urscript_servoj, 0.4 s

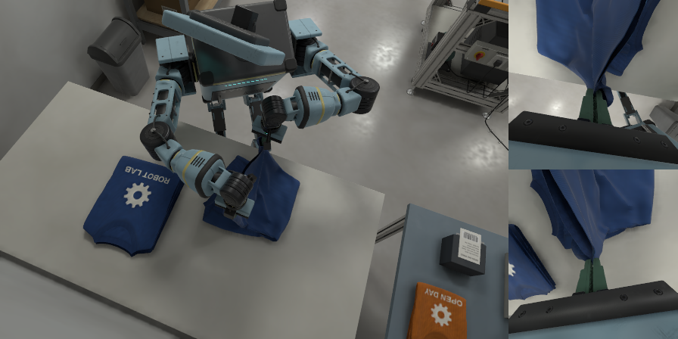R joints 127 19 -83 64 -91 104 -100, 627 -158 194, 1 -7 -100, 59 81 -5, 2. L joints 134 19 -86 111 -72 91 57, 391 19 193, -4 -4 -100, -59 -81 5, 3. Torso joints 364. Base. Camera 915 -196 1159, -40 14 -91, 24 97 4
servoj([2.2241, 0.3400, -1.4494, 1.1183, -1.5917, 1.8165, -1.7389]) # right
rq_move(249) # right
servoj([2.3453, 0.3369, -1.5017, 1.9409, -1.2616, 1.5869, 0.9911]) # left
rq_move(247) # left
set_torso([0.364])
set_base([0.000, 0.000, 0.0000])

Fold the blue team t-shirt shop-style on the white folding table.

servoj([2.2084, 0.3123, -1.4689, 1.1155, -1.6261, 1.7843, -1.7412]) # right
rq_move(255) # right
servoj([2.3212, 0.3542, -1.5171, 1.9644, -1.2895, 1.5623, 1.0045]) # left
rq_move(255) # left
set_base([0.000, 0.000, -0.0001])
